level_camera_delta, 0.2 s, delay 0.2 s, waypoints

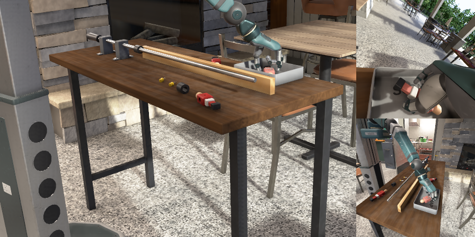R 289 418 1595, 2 98 17, 100 0 -10, 29, tips 15 16 124, 15 77 125, 6 43 74. Base. Camera 442, -2 34 94, 100 6 0

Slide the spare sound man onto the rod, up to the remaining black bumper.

R497462491500500500499t500499500i500500500m500500500 B500500500
